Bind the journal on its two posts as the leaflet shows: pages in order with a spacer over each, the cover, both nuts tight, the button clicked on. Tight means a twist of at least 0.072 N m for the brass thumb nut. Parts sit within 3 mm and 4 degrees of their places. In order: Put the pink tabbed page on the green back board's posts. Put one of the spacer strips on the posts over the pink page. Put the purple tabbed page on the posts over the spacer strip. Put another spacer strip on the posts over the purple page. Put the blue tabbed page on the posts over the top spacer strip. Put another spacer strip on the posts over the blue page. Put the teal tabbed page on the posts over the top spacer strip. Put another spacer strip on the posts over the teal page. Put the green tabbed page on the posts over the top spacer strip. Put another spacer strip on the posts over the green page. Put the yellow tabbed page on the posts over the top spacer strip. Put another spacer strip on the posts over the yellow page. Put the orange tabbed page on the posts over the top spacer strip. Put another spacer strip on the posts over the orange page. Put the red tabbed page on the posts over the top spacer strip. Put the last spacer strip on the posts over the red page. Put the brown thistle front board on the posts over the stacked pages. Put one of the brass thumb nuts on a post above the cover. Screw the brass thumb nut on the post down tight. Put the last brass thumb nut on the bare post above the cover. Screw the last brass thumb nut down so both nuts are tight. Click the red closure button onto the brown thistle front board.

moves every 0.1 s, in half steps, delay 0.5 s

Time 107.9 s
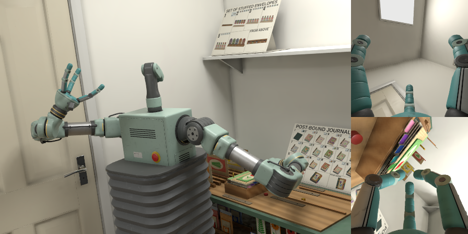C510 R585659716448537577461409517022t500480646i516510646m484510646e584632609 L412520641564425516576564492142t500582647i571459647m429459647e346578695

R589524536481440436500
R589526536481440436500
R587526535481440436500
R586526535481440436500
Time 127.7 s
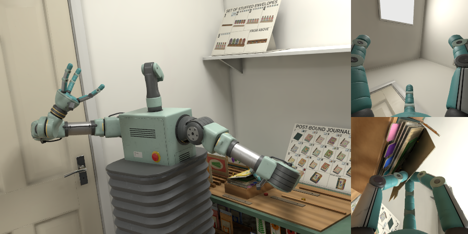C510 R578661722457523588485403518005t500487646i508505646m492505646e584629606 L412521641564425516576564492142t500582647i571459647m429459647e346578695

R512498486
R516498477i501500500
R521496472
R520480474498496495500
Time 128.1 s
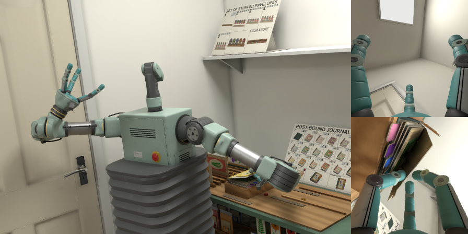C510 R578661722457523588485403518014t500484646i512507646m487508646e584629606 L412521641564425516576564492142t500582647i571459647m429459647e346578695

R516460481495492488500t500501500
R513444496489482477500
R514440507484474465500t500497500i503502500m496502500
R527464518479466453500t500491500i508505500m491505500e544466547
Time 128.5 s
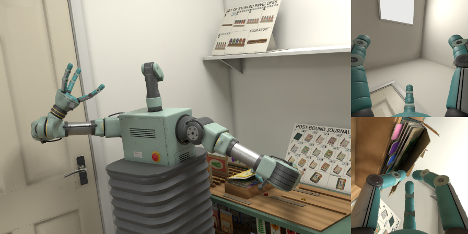C510 R580661719457523588485403518015t500484646i513508646m487508646e584627605 L412521641564425516576564492142t500582647i571459647m429459647e346578695

R540494527475462447500e541502570
R557524538472460441500
R570538547471458438500
R581544552470456435500
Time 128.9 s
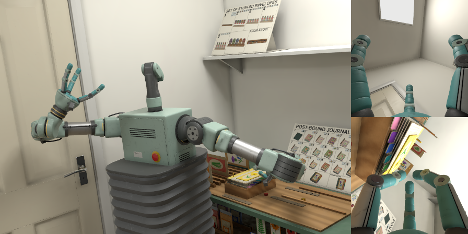C510 R583655716454530584476405521015t500484646i514508646m487508646e587620603 L412521641564425516576564492142t500582647i571459647m429459647e346578695

R584548556468454434500
R582548555469454433500
R579548556469454433500
R578546553471456434500
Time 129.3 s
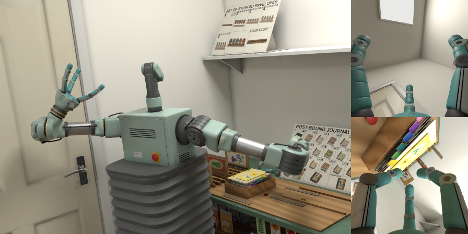C510 R589654719450553569447419524032t500476646i521512646m479512646e595617614 L412521641564425516576564492142t500582647i571459647m429459647e346578695

R575544552472456436500
R565540544474462444500
R552532535479470453500
R534528522487480469500
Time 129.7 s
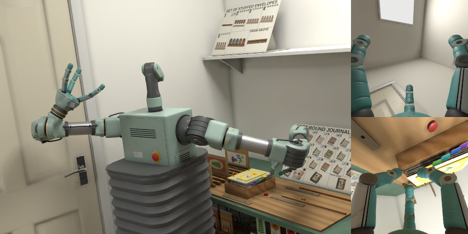C510 R606665729463584540412454514034t500475646i521512646m478513646e602618637 L412520641564425516576564492142t500582647i571459647m429459647e346578695

R517526511494488481500
R505522503497494492500
hold
R498504499
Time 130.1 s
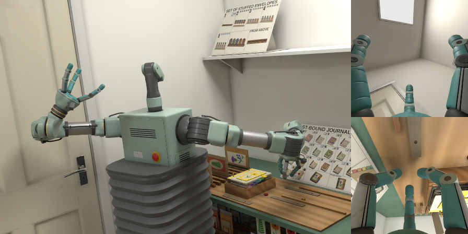C510 R618673736486597521401486497034t500475646i521512646m478513646e605614657 L412520641564425516576564492142t500582647i571459647m429459647e346578695

hold
hold
hold
hold
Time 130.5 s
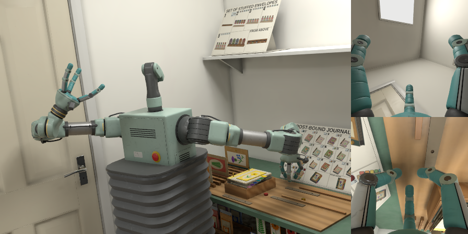C510 R624678739498599514401500488034t500475646i521512646m478513646e604614664 L412520641564425516576564492142t500582647i571459647m429459647e346578695

hold
R499496497
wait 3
R496504500
R494510499
R493518501
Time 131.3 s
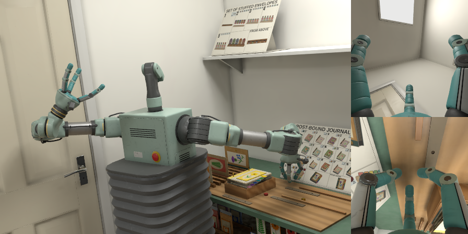C510 R624679739498599514401500488034t500475646i521512646m478513646e604614664 L412520641564425516576564492142t500582647i571459647m429459647e346578695

R496520500
R497518501
R498514499
R496506498
R495502497
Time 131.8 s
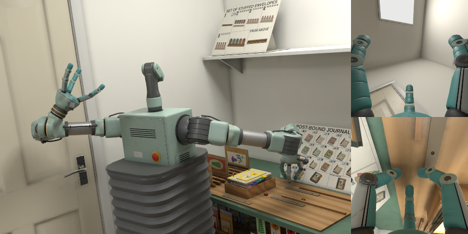C510 R623680738498599514401500488034t500475646i521512646m478513646e604615664 L412520641564425516576564492142t500582647i571459647m429459647e346578695

R490498493
R484496487
R480496483
R476496481
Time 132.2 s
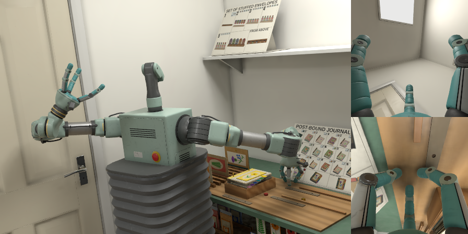C510 R623683739498599514401500488034t500475646i521512646m478513646e603616664 L412520641564425516576564492142t500582647i571459647m429459647e346578695

R474498480
R474498480
R476498481
R477498484
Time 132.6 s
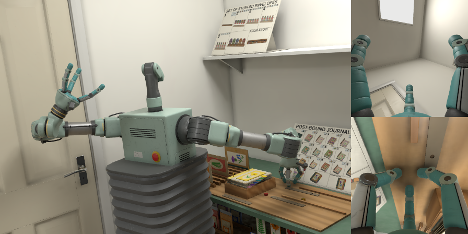C510 R622684738499599514401500488034t500475646i521512646m478513646e604617663 L412520641564425516576564492142t500582647i571459647m429459647e346578695

R480498486
R484498487
hold
Ri501501501
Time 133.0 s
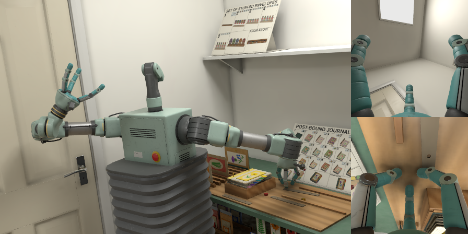C510 R618684734499599514401500488033t500475646i521512646m478513646e604617658 L412520641564425516576564492142t500582647i571459647m429459647e346578695

hold
hold
R500486500i502501501
R500474500
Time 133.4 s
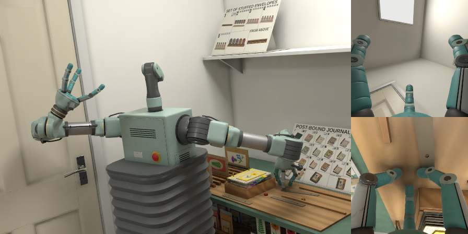C510 R614684732499599514401500488033t500475646i521512646m478513646e604617655 L412520641564425516576564492142t500582647i571459647m429459647e346578695

R501446503
R502426501498496499500i500500499
R505420494496484498500
R510434480495468497500t500497500i502501499m498501500
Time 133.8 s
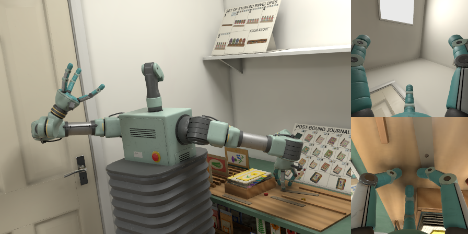C510 R614684731498599514401500488033t500475646i521512647m478513646e604617655 L412520641564425516576564492142t500582647i571459647m429459647e346578695

R516470459491448495500i502501500
R526502439489430495500
R536526420488420494500
R540534413488420494500
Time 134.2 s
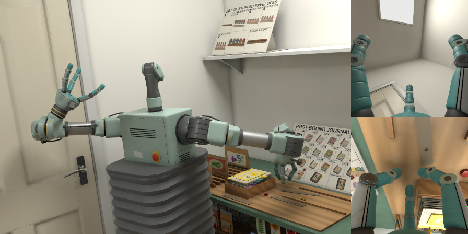C510 R615675732499599513401500487034t500475646i522513647m478513646e605614655 L412520641564425516576564492142t500582647i571459647m429459647e346578695

R536532420490432493500
R527526438491446495500
R515522463495466497500
R506522480496482498500
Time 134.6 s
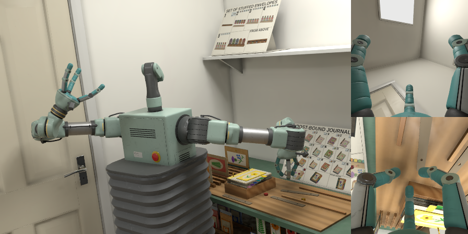C510 R618670724498600507411501455039t500473646i524514646m476514646e607607652 L412520641564425516576564492142t500582647i571459647m429459647e346578695

R501516494
hold
hold
hold
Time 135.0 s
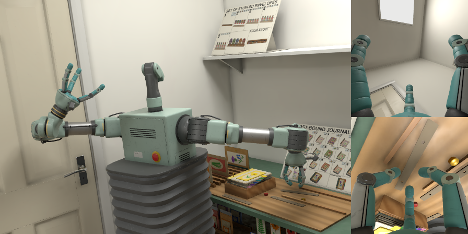C510 R624676711500600501435500424039t500472646i524514646m476514646e607605644 L412520641564425516576564492142t500582647i571459647m429459647e346578695

R496504498
R496514500503500499500
R496522500
R497526501t500504500i497498500m503498500
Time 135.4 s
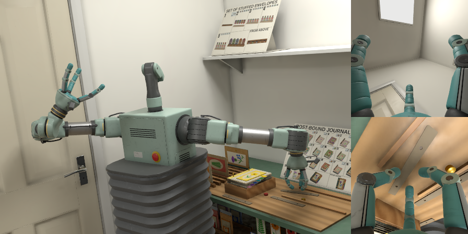C510 R625679709500600500439500421039t500472646i524514646m476514646e606606643 L412520641564425516576564492142t500582647i571459647m429459647e346578695

R498522499502502501500i496498500m504498500
R498518499t500504500i496498500
Rt500504500i496498500m504498500
Rt500501500i498499500m501499500
Rt500504499i494496498m506497498
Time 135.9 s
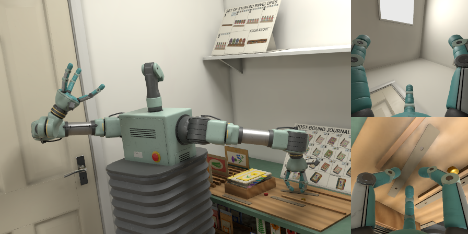C510 R625681709500600501439501421039t500472646i524514646m476514646e606607643 L412520641564425516576564492142t500582647i571459647m429459647e346578695

Rt500507497i490494496m509494496
Rm509495496
Ri495497498m505497498
Ri496497498m504497498
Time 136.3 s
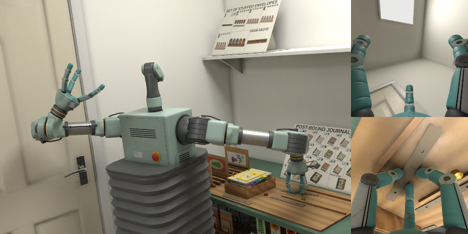C510 R625685709500600501438501421029t500478646i520512646m481511646e606609643 L412520641564425516576564492142t500582647i571459647m429459647e346578695

hold
R499492502
R499482502
R499462502t500503499i499497499m501497499
